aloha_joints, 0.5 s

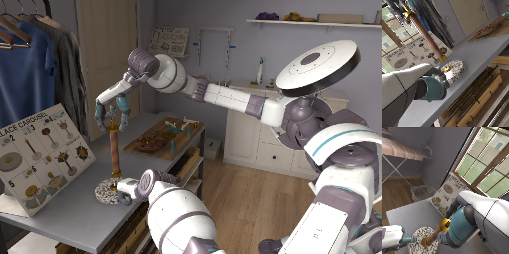R joints 130 35 -69 99 70 -87 51, 810 -42 1093, -1 7 -100, 98 20 0, 24, tips 22 27 153, 23 87 154, 9 56 79. L joints 108 53 -80 118 50 -47 38, 743 69 830, 20 -16 -97, -76 59 -26, 0, tips 45 -96 117, 40 -136 150, 7 -49 81. Torso joints 289. Base. Camera 538 864 1469, 0 -93 -37, -100 -1 4
[1.890, 0.925, -1.390, 2.066, 0.881, -0.813, 0.663, 0.00, 0.045, -0.096, 0.117, 0.040, -0.136, 0.150, 0.007, -0.049, 0.081, 2.261, 0.606, -1.196, 1.722, 1.217, -1.517, 0.889, 0.20, 0.022, 0.027, 0.153, 0.023, 0.087, 0.154, 0.009, 0.056, 0.079, 0.289, 0.000, 0.000, 0.000]

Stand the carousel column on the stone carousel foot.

[1.901, 0.910, -1.407, 2.051, 0.909, -0.847, 0.644, 0.00, 0.045, -0.096, 0.117, 0.039, -0.124, 0.153, 0.007, -0.050, 0.081, 2.240, 0.605, -1.196, 1.722, 1.205, -1.491, 0.879, 0.08, 0.024, 0.053, 0.146, 0.026, 0.063, 0.148, 0.009, 0.056, 0.079, 0.289, 0.000, 0.000, 0.000]
